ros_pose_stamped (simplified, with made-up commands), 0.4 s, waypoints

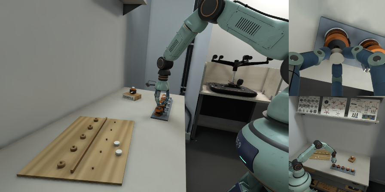R 449 -336 95, 1 0 -100, -21 -98 0, 21, tips 0 -19 146, 16 9 146, -15 9 146. Base. Camera 341 527 391, 23 -93 -29, -96 -26 9
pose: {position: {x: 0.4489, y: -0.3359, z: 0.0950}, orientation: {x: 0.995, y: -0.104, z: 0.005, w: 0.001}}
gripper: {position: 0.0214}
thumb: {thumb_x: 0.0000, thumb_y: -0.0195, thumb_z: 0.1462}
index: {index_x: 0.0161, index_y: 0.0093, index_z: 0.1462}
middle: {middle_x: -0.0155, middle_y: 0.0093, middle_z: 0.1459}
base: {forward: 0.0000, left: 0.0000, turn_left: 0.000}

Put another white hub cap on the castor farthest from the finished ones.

pose: {position: {x: 0.4494, y: -0.3365, z: 0.0727}, orientation: {x: 0.994, y: -0.104, z: 0.010, w: 0.003}}
gripper: {position: 0.0068}
thumb: {thumb_x: 0.0000, thumb_y: -0.0139, thumb_z: 0.1440}
index: {index_x: 0.0091, index_y: 0.0047, index_z: 0.1431}
middle: {middle_x: -0.0092, middle_y: 0.0059, middle_z: 0.1435}
